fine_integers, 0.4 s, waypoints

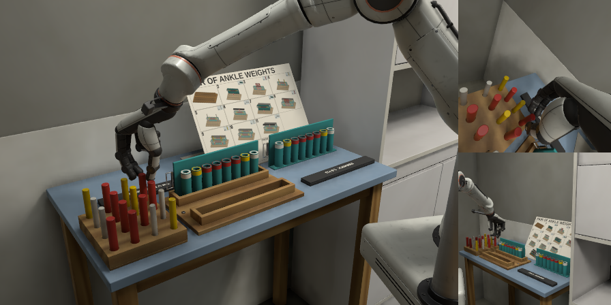R 443 632 911, 0 -1 -100, 65 76 -1, 23, tips 21 44 176, 34 89 178, 9 89 177, -14 57 94, -31 55 85. Base. Camera -548 593 1357, 91 -16 -38, -18 -98 -1
44274,63243,91059,10924,29393,-161,2296,2075,4437,17640,3368,8866,17772,896,8862,17746,-1377,5663,9358,-3060,5523,8460,0,0,0

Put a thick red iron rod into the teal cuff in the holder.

44312,63226,91130,10951,29402,-91,1665,2175,4837,17640,3368,8466,17772,896,8461,17746,-1383,5656,9339,-3005,5615,8348,-102,-14,1
